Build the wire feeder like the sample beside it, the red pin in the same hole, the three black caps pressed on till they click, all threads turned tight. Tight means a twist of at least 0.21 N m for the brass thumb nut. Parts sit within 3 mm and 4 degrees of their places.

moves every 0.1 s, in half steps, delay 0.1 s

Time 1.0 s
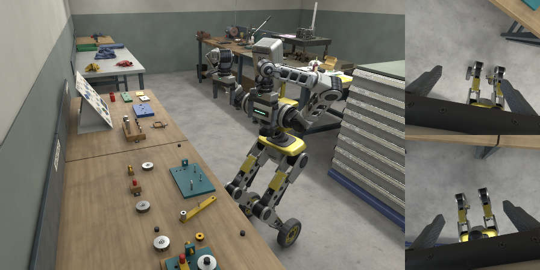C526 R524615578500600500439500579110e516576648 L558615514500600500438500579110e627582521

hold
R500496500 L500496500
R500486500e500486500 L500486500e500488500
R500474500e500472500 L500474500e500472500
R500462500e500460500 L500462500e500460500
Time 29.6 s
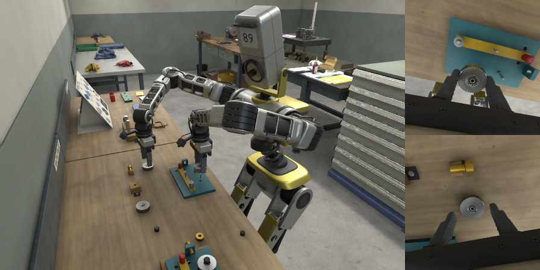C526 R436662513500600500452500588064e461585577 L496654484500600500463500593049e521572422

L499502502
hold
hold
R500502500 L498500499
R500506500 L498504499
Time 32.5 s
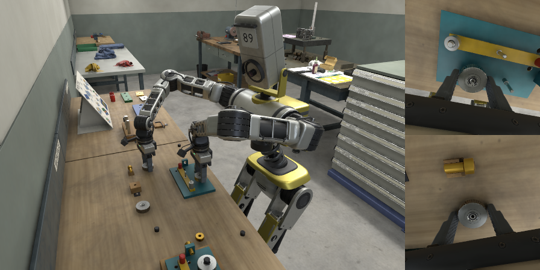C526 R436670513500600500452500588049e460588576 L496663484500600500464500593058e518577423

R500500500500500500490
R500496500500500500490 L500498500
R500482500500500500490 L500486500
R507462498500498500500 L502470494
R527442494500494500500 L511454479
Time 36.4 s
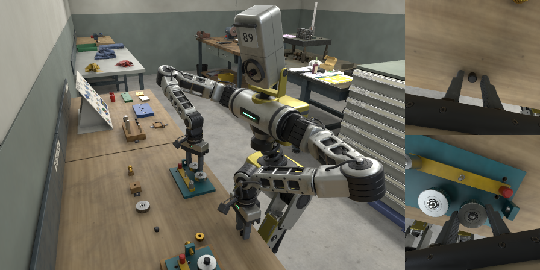C526 R489662500500600500422500563049e458579558 L529669415500600500464500593032e588592380

R500506500 L500500500
R500502500
hold
hold
R500498500
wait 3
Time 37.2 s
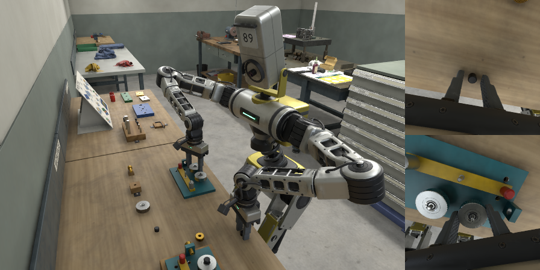C526 R489664500500600500422500563049e458580558 L529670415500600500464500593032e589593380

R500500500500500500510 L500500500500500500468
R500500500500500500509
hold
hold
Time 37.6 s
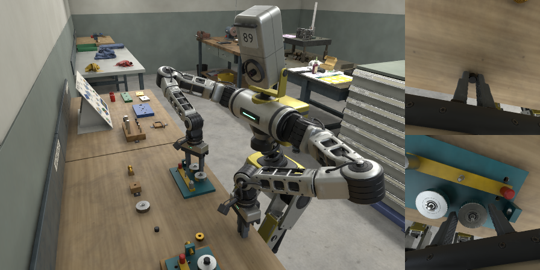C526 R489664500500600500422500563058e458580558 L529670415500600500464500593015e589593380

R500498500 L500498500
R500486500 L499486502
R497470497500500500506 L498470506
R482454483500504500500 L487456525
R465444465500510500500 L477452549
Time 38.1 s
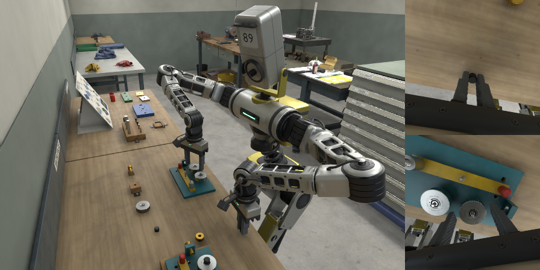C526 R489659499500600500422500563064e458578559 L529665416500600500464500593015e589592380

R443458445500516500500 L464464574
R426482431500520500500e498496457 L457480589e389464515
R419500422500522500500e496504444 L452488598e377464528
R417504421500522500500e495514439 L451488600
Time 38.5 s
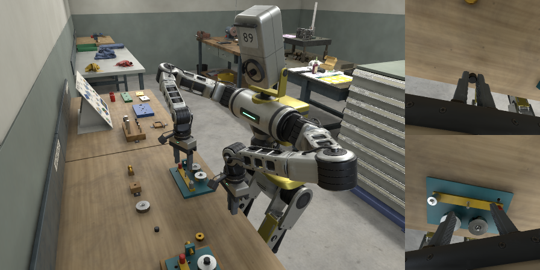C526 R476652487500600500431500572064e459575555 L521659432500600500464500593015e572586381

R419504422500522500500e497520435 L454490598
R418502419500522500500e500520430 L454490598
R419502420499520502500e505520430 L452488598
R422502425497520501500e507522429 L452488598
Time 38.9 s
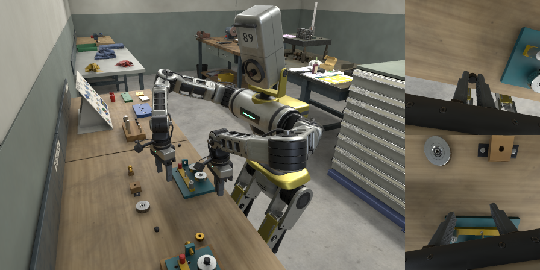C526 R457653468500600501445499583064e459580537 L509656456500600500464500593015e542580395

R440502441497516501500 L454488598
R458502461499510502500 L454490598
R480502478499506502500 L456490593
L462492582
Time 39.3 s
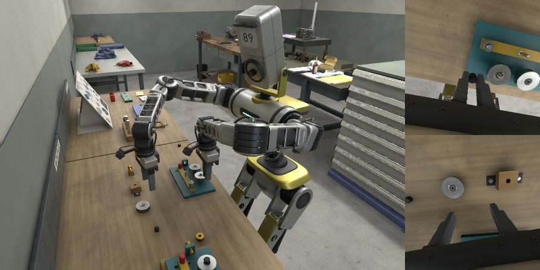C526 R447653458500600500452500588064e460583528 L499654476501600500464500593015e525579411

L474502557
L485512531
L492512510
L497506501
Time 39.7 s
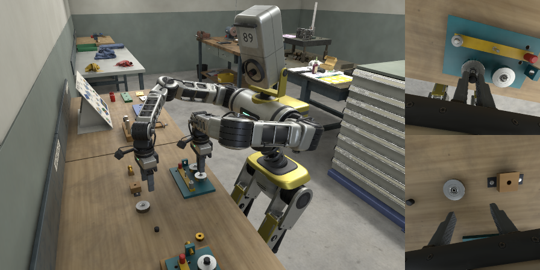C526 R447653458500600500452500588064e460583528 L496655484500600500464500593015e520581419

hold
hold
hold
L501504498
L501508498
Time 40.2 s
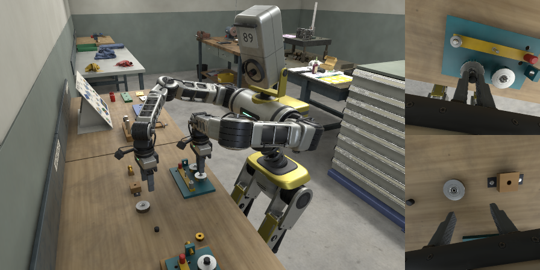C526 R447653458500600500452500588064e460583528 L495655484500600500464500593015e519581419

L501510498
L500510500
L502510501
L500510500
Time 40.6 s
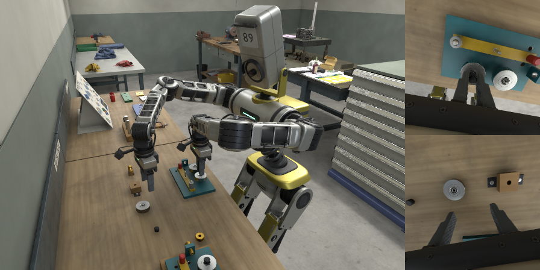C526 R447653458500600500452500588064e460583528 L496657484500600501464500593015e519582419

L500510500
L500510500498500499500
hold
hold
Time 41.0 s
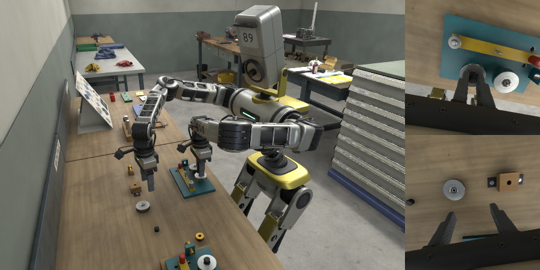C526 R447653458500600500452500588064e460583528 L496659484500600500464500593015e519583419

L500500500
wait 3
L500500500500500500510
L500500500500500500508
hold
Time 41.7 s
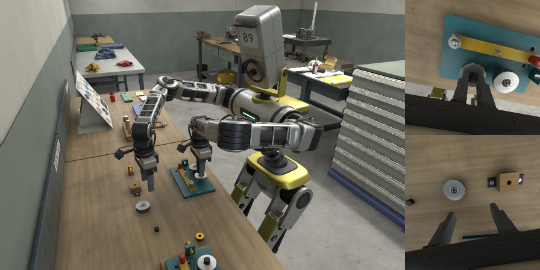C526 R447653458500600500452500588064e460583528 L496659484500600500464500593024e519583419

L500494500
L500488500
L501484498
L500486500
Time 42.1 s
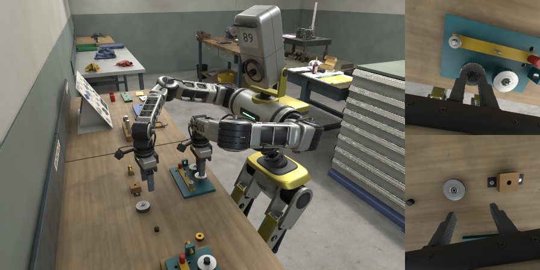C526 R447653458500600500452500588064e460583528 L496657484500600500464500593023e519582419

L500490500
hold
hold
L500500500500500500477
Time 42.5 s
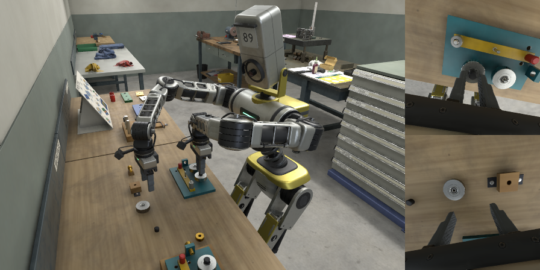C526 R447653458500600500452500588064e460583528 L496655484500600500464500593023e519581419

hold
hold
hold
hold
L500506500
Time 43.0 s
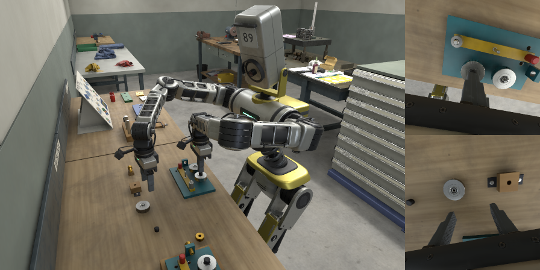C526 R447653458500600500452500588064e460583528 L496655484500600500464500593000e519581419

L500514500
L500522500
L500530500
L500536500
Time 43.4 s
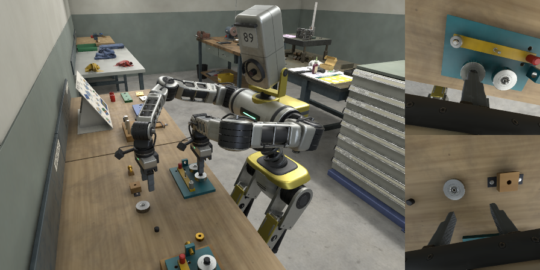C526 R448653458500600500452500588064e460583528 L496657484500600500464500593000e519582419

L500538500
hold
hold
L500524500
L500504500
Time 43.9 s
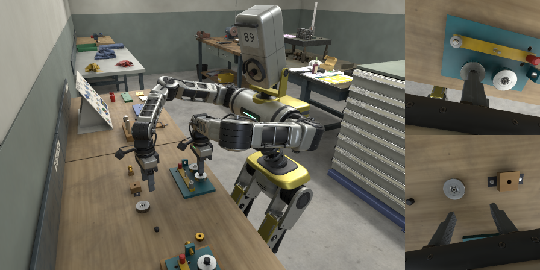C526 R448653458500600500452500588064e460583528 L496657484499600500464500593000e519582419

L500496500
hold
hold
hold
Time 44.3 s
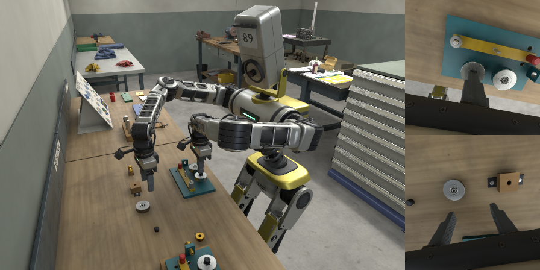C526 R447653458500600500452500588064e460583528 L496656484500600500464500593000e519582419

R495510490 L500490494500498500500
R491520478 L500482481500494500500
R489532458 L500488451500488500500
R484540446 L499502423500480500500e541492440
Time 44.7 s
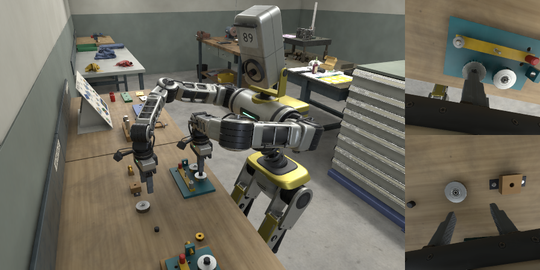C526 R446655455500600500452500588064e462587522 L496654481500600500461500592000e522581415

R485538451 L497512402500476500500
R489526469 L496514393500474500500
R494512485 L497514389500472500500
L500514388500470500540
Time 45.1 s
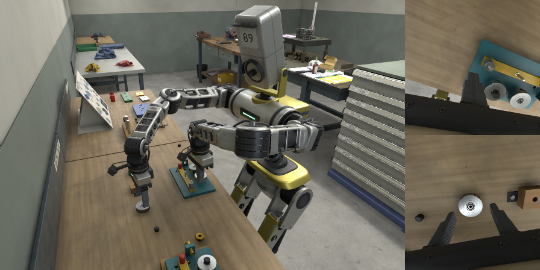C526 R444662447500600500452500588064e465592514 L495656463500600500448500585000e531581404

L499514390500472500540e564508448
L497514389498472499529
L496512389497472501500
L497514389500472500500
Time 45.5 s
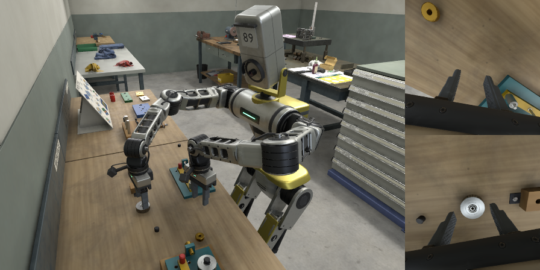C526 R443662446500600500452500588064e465593514 L495659437500600500429500570044e548585389

L499514392500472500500
L499514398500474500500e545510479
L499510423498480499500
L498506451498488499500
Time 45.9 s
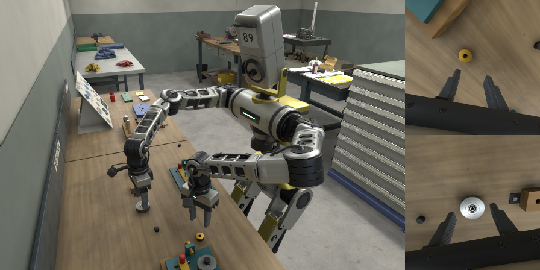C526 R443662446500600500452500588064e465593514 L495662417500600501418500557044e557587385

L499502477500494500500
L499502491
hold
L499500502
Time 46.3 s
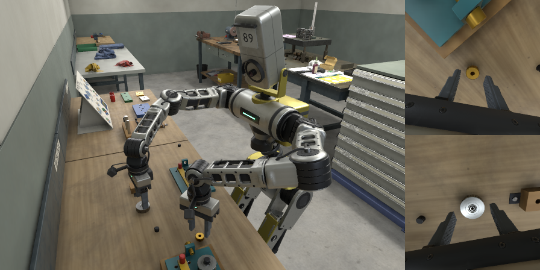C526 R443662446500600500452500588064e465593514 L495662410500600501414500552044e559588384

hold
hold
R500516500
R500532500
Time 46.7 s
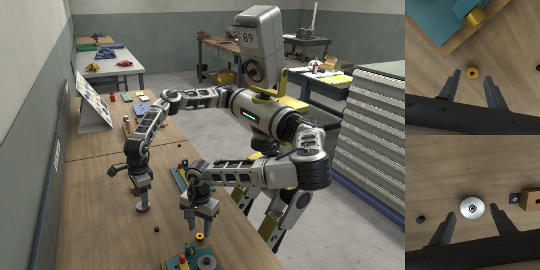C526 R443662446500600500452500588064e465593514 L495662410500600500415500552044e559588384

R500538500
R498530499
R500518500
hold
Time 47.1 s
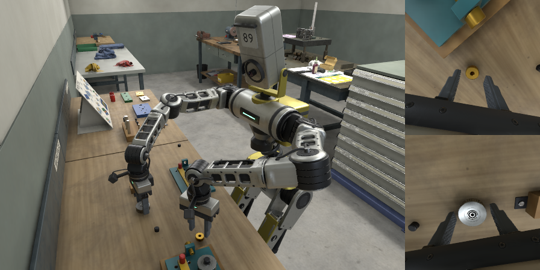C526 R443669446500600500452500588064e465597513 L495662410500600500415500552044e559588384

hold
hold
R498500499500500500460
R498500499500500500460
R500500500500500500460
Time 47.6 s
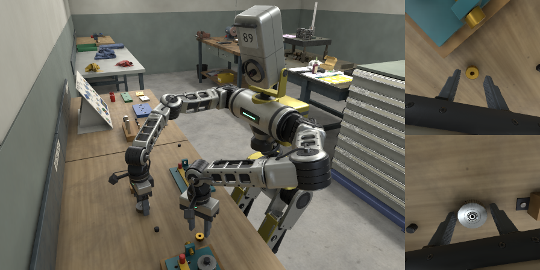C526 R443670446500600500452500588049e465597513 L495662410500600500415500552044e559588384

R502500501500500500490
R502492501500500500490
R502476501500500500490
R513458513
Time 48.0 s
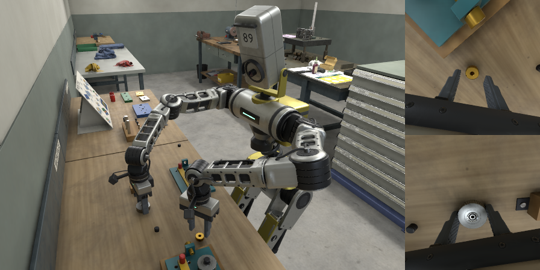C526 R443669446500600500452500588049e465596513 L495662410500600500415500552044e559588384

R531446534
R550450557
R564464572e477444579
R572478581e484448579
